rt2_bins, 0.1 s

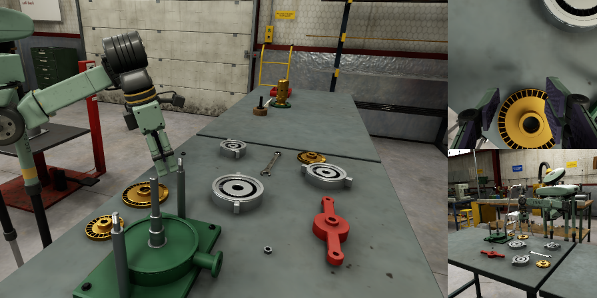R 737 -23 77, 20 16 -97, 62 -78 0, 51. Base. Camera 1030 -561 359, -25 89 -38, 96 29 4

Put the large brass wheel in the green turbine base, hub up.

0 128 128 128 128 128 128 146 128 123 128
